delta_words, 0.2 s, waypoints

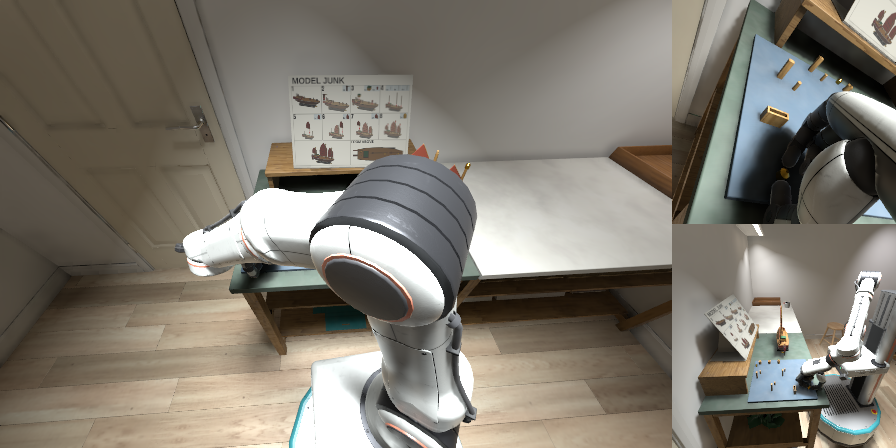R -225 637 427, 1 100 3, 28 -3 96, 8, tips 24 45 154, 25 88 157, 9 62 105, -14 57 94, -31 55 85. Base. Head -8 47. Camera 648, 0 73 68, 100 0 0

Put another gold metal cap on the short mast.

R close 4t500501500i500495500m500500500r500501499l500500500 B500500500
